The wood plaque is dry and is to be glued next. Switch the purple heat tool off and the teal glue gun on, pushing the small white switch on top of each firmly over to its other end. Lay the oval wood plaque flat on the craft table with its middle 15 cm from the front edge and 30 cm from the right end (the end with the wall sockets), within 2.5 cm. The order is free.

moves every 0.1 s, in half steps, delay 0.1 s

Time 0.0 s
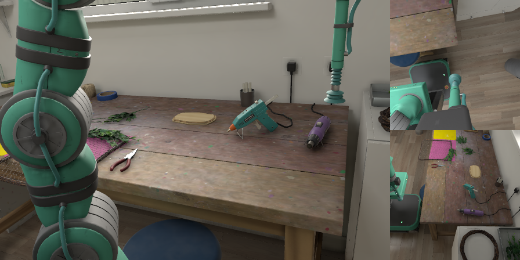C522 R554544377500600500591500459040e462486358

hold
R505506516503500499500
R512514542505500498500
R521524569509500496500
R529532589510502494500
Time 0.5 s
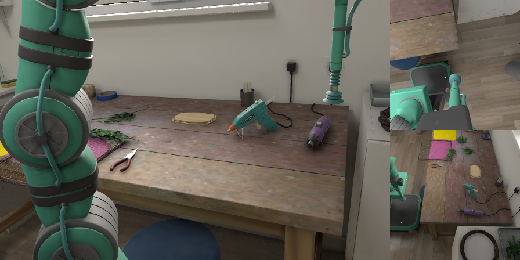C522 R556546383501600502591500459040e463487359

R532534600512502495500
R533536602512500495500
R533534602513500493500
R533534602513502493500
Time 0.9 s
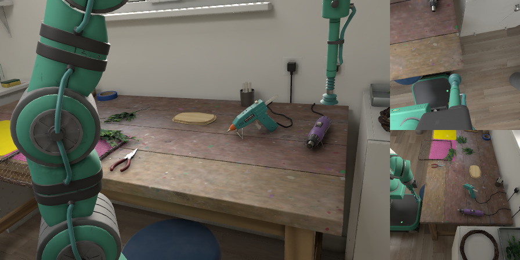C522 R563554405505599510591500458040e469489363

R532532600514502494500
R532532600514500494500
R531532601513500493500
R533534602513502493500
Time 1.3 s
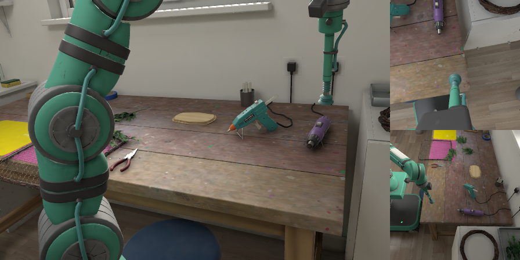C522 R570561427509598518591500458040e476492369

R534534600513502493500
R532534600513500493500
R531534601514500494500
R531532601514502494500
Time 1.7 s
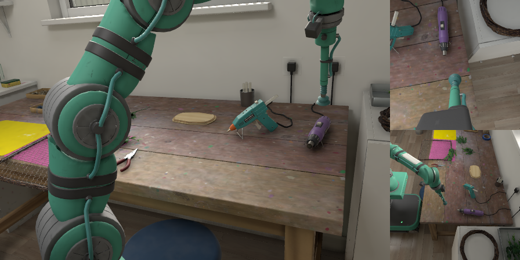C522 R577569450513596526590500457040e484497378

R532534600513502493500
R532534600513500493500
R532536600514500494500
R532536600514502494500
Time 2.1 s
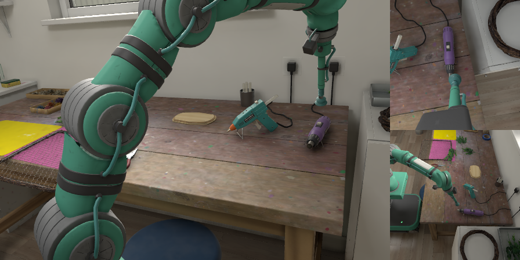C522 R584577472516593533590500456040e493505388

R531538597513502493500
R532540595513500493500
R528538582513500493500
R521534560512500495500
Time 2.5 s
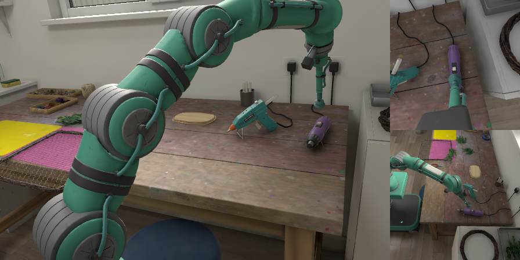C522 R591587493520589541590500456040e501516399

R512520533509500496500
R505508512
hold
hold
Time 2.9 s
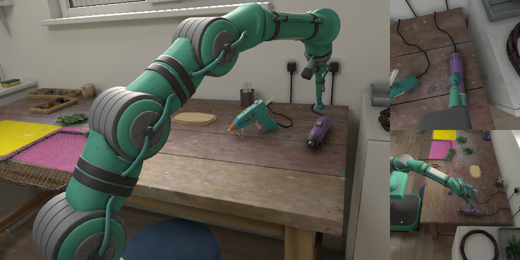C522 R593591500522587545590500456040e503521403

hold
hold
R498496499
R496494498
hold
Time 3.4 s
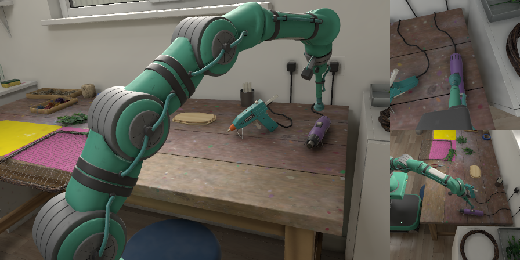C522 R593591500522587545590500455040e503521403

hold
hold
R504512502
R508528506
R510542512
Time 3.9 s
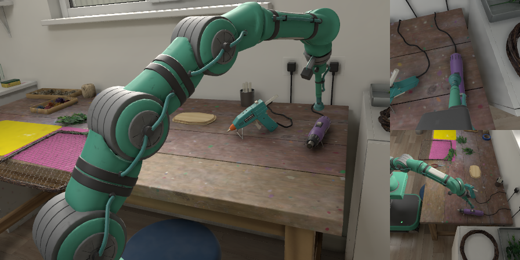C522 R593591500522587545590500456040e503521403

R511542514
R509536513
R507524513
R506520514
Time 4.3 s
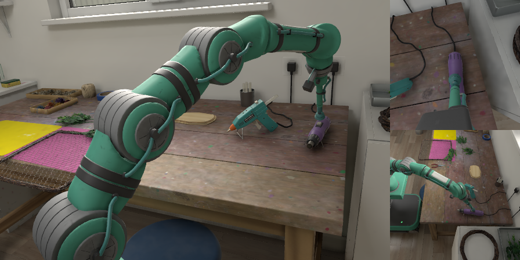C522 R596601503522587545590501456040e506527407

R508522515
R506524514
R505528512
R502532505
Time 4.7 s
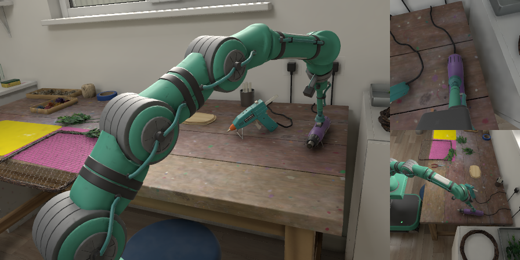C522 R597605506522587545590500456040e508531409

R501532503
R502532505
R504532509
R503532511
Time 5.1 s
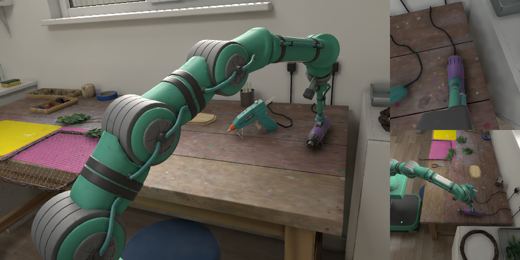C522 R598607508523586545590500455040e509534411

R504532509
R500532504
hold
hold
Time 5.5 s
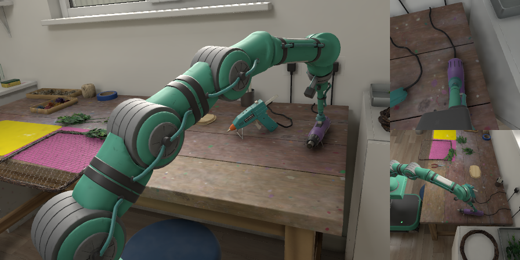C522 R599607510522587545590500455040e510536412

R498512499
R496492495
R491476487
R485460477
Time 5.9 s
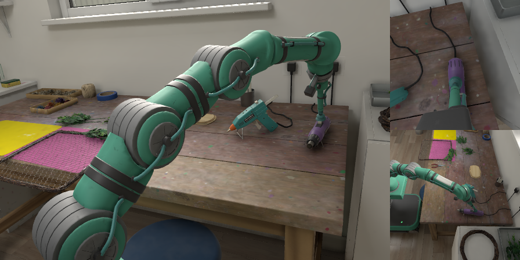C522 R598605509522587544590500456040e510535411

R473450482497500501500
R462440496496500503500
R442440508494500504500
R425440515493500505500
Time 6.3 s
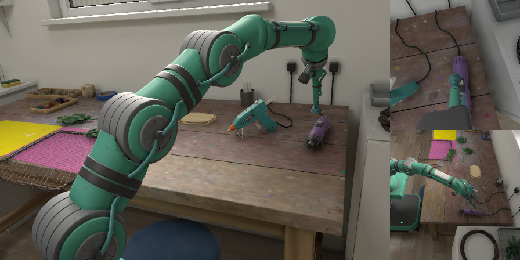C522 R592595507521588543590501455040e506527409

R418440521493498505500
R417448523492498507500
R413454525492500507500
R412456527493500505500
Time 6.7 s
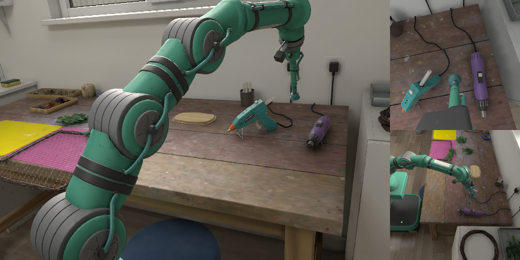C522 R574583512517591538590502456040e498521410

R412458527493498505500
R414462528492498507500
R412468531494498508500
R416476533495498506500
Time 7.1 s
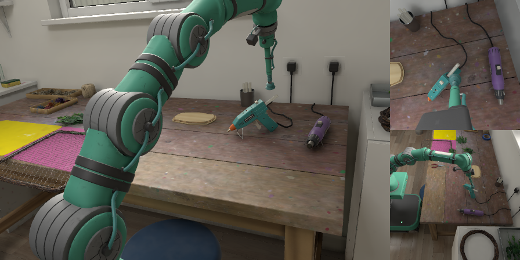C522 R553574519513594533590503457040e489519416

R434490529495500504500
R455504522495500504500
R477506511
hold
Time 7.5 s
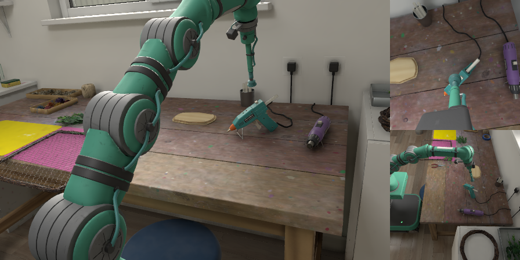C522 R542574524510595530590504457040e486520420

hold
hold
hold
hold
R501516494
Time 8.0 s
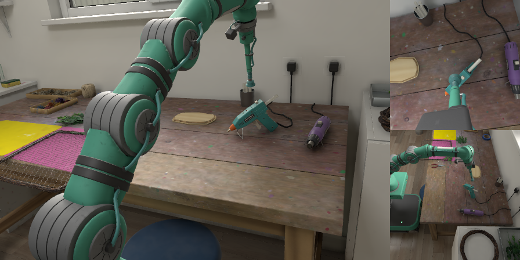C522 R542574524510595530590504457040e486521420

R501534489
R501546489
R504550493500500500500
R503544499
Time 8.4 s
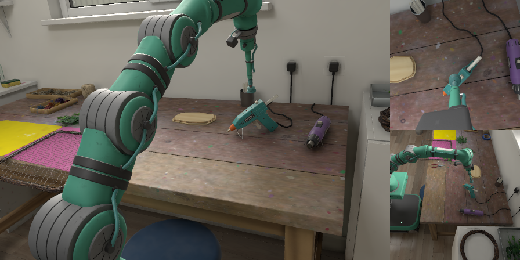C522 R542582523510595530590504457040e485519418

R503532504
R499526506
R498528508
R498526508
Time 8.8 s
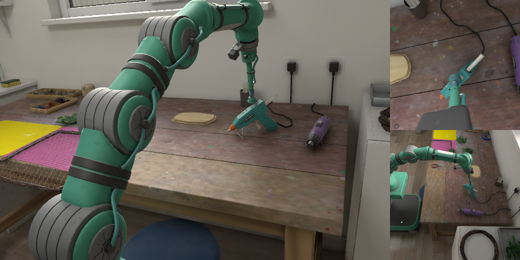C522 R543590524510595530590504457040e485520419

R499524506
R499522502
R496520498
R496518498
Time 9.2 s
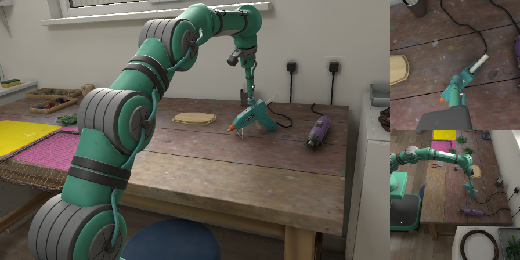C522 R542593525510595530590504457040e485521420

R496518498
hold
hold
hold
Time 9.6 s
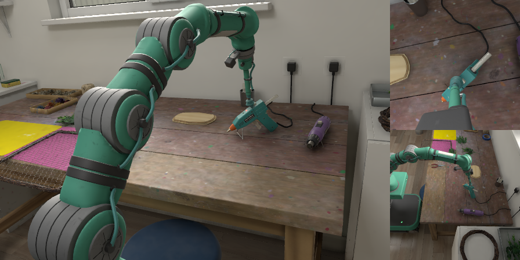C522 R541594525511595530590503457040e484520419

R503502495
R504490493
R504472488
R500460487
R479458501503506504500
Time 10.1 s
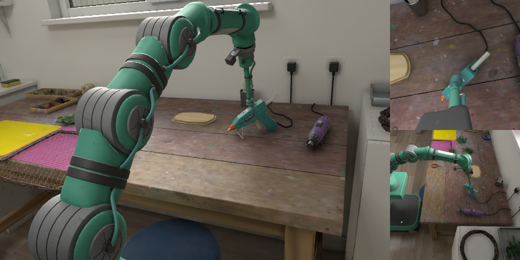C522 R541590524510595529590504457040e484519418

R453464521504514506500
R428482540505518507500
R416500554507518508500
R412512558506518510500
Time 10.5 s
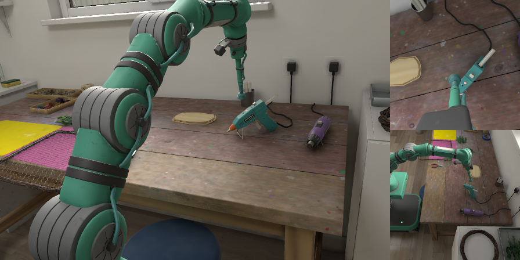C522 R530585530509594531585509448040e478518420

R412520558506518510500
R414524559507518508500
R414528559507518508500
R417532561507520508500
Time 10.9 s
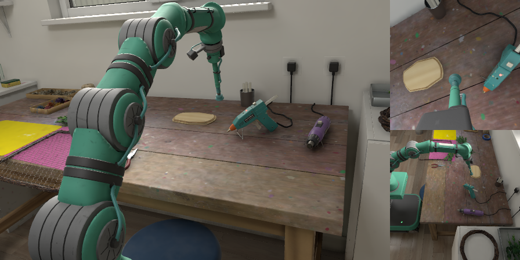C522 R513589541508594534577516438040e473520425

R420532560507520508500
R423536559507518508500
R429538556507518508500
R447538547507516508500
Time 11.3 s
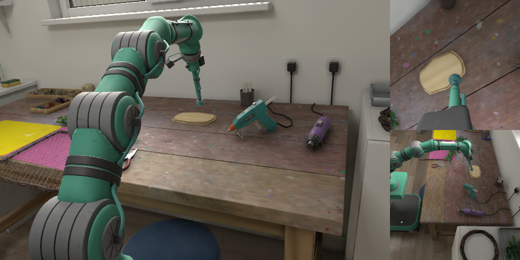C522 R495597554508593536566523428040e466528433

R467534535506512505500
R485518517504508505500
hold
hold
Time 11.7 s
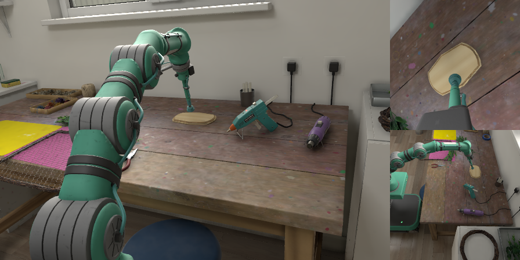C522 R486605562508592538558527423040e462534438

R502498496
R504502497500500500460
R509518500
R516536504497500501500
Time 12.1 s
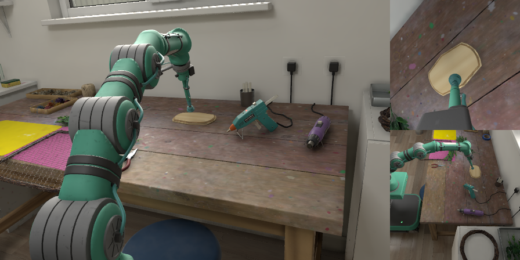C522 R487605562507592539557528423040e463534438

R514544507
R510540512497502501500
R505530516
R504526518
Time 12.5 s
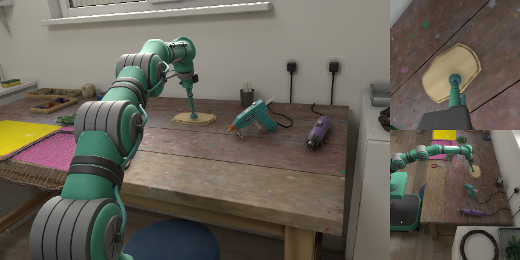C522 R489614564507593537557527422000e464541442

R503514513
hold
R500494496
R499484493
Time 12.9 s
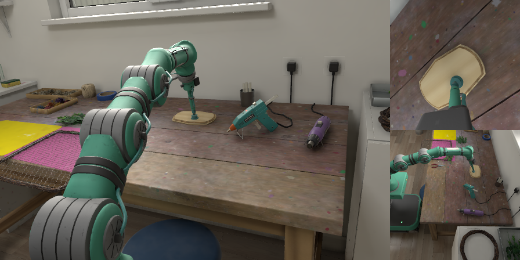C522 R490617567507593536556526422000e465548445

R499466484498500499500
R498456474495500502500
R498462465492500503500
R499468463490500502500
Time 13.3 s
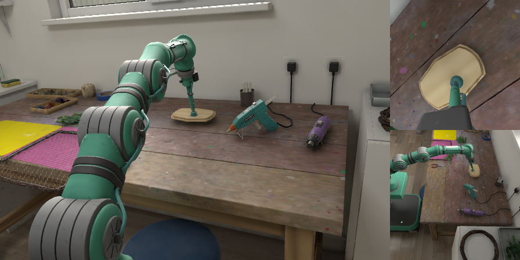C522 R489611563507594534556524421000e465543443

R499478475
hold
hold
R501500503503500499500
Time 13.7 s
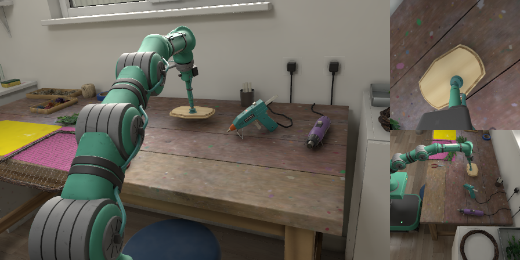C522 R489607557506596529556521420000e465540441

hold
R501498503
hold
hold
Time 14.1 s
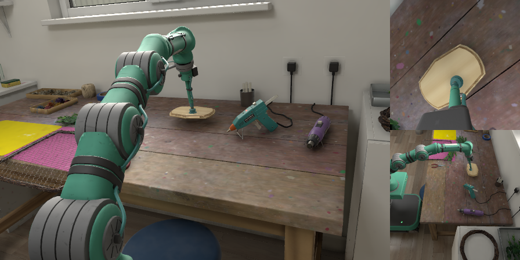C522 R489607557506595529556521420000e465539441

R502498505
R503500508
R504502506
hold
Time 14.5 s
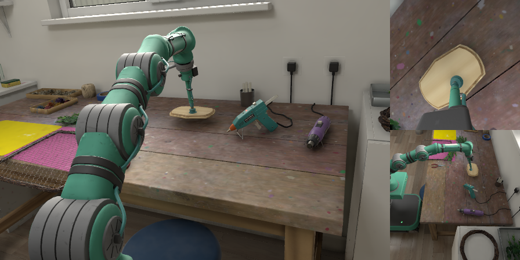C522 R489607558506596529556521420000e465540442

R501498503504500500500
R501498503
R503496499
R502492483
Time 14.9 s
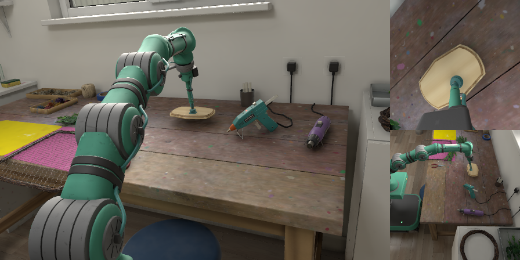C522 R489607558506595530556522420000e465539441

R503486463
R504480448e496426451
R507484438500500500500e496426446
R509484430e497430445
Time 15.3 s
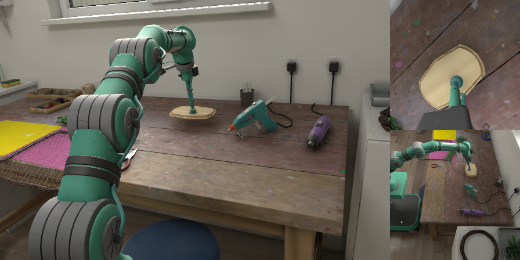C522 R490605551506595531556522420000e464528434

R511482425e499432436
R515484418e498434434
R518484412e496438428
R521488405e497444427
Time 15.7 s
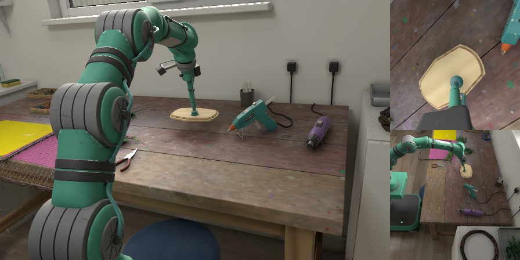C522 R492602534506595530556522420000e463513419

R523488402e496448424
R529490400e497454427
R530494401e494460427
R532496402e495466430
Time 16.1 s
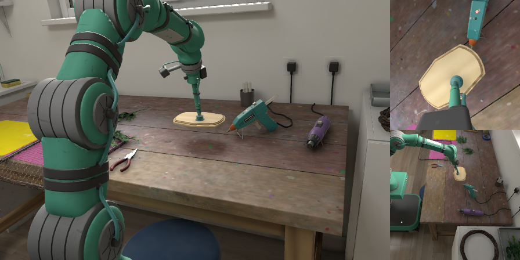C522 R497599513506595530556522420000e463501402

R532498402e494470432
R533502400
R535506401498500499500
R536510404
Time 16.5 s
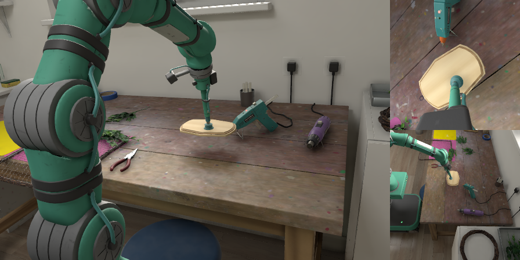C522 R504599491506595531556522420000e461494386

R537514406
R537518406
R536528408
R534538416
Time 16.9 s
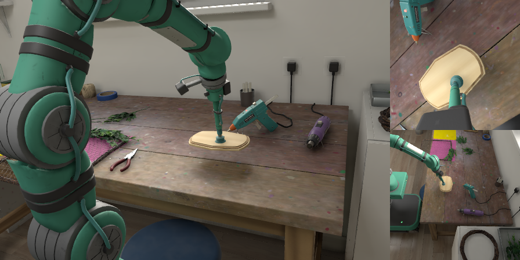C522 R513603467506595530556522420000e458491371

R528544431
R519544454
R510540476500500500500
R505532491
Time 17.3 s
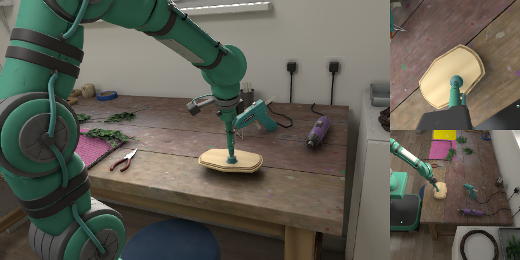C522 R518611454506595529556521420000e458491369

R503524499
R502518501
R501512503
hold
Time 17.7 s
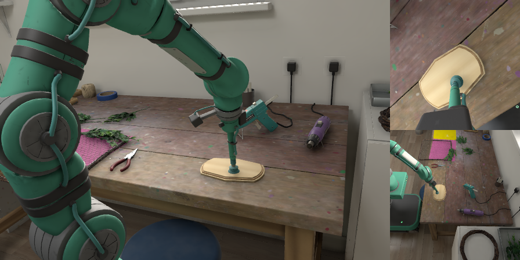C522 R518617453506595529556521420000e460493370

hold
R502506501497500501530
R500502500
R501498498500500500500
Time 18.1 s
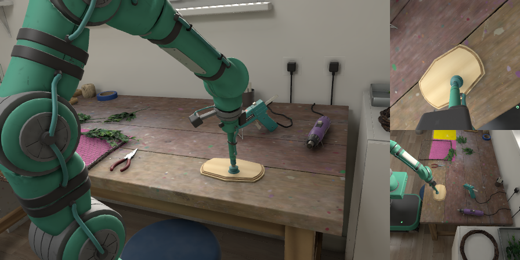C522 R518617453505596528556520420000e460493371

R500488496
R498470490
R496452487
R497432480
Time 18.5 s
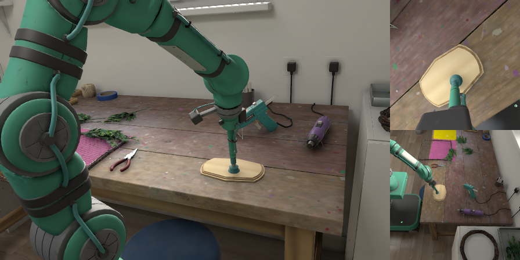C522 R518614452505596528556520420040e459492369

R497418476
R494422477
R496436482
R498464490
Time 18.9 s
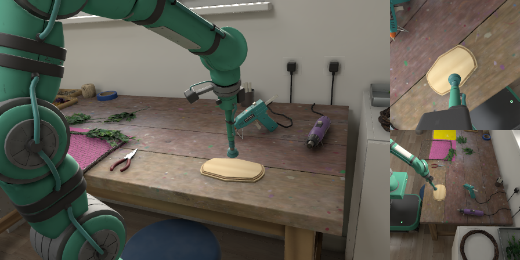C522 R517597447506596529556521420040e451489359

R500488496
hold
hold
hold
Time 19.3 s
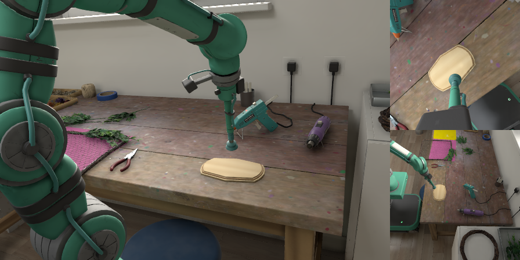C522 R517594446505596528556521420040e450488359

hold
hold
R499498497
hold
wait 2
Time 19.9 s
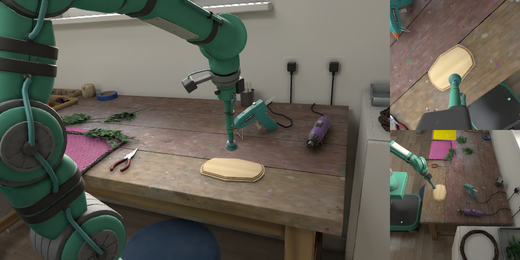C522 R517594446505596528556520420040e450488359

hold
hold
hold
hold
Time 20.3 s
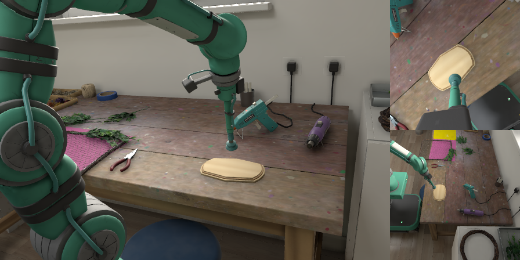C522 R517594446505596528556520420040e450488359

hold
hold
hold
hold
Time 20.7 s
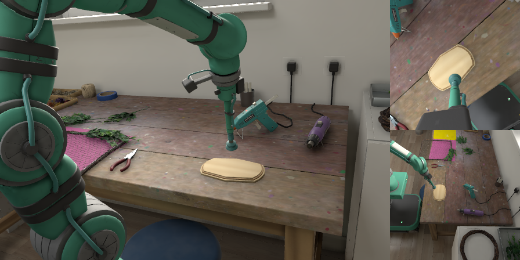C522 R517594446505596528556520420040e450488359

done
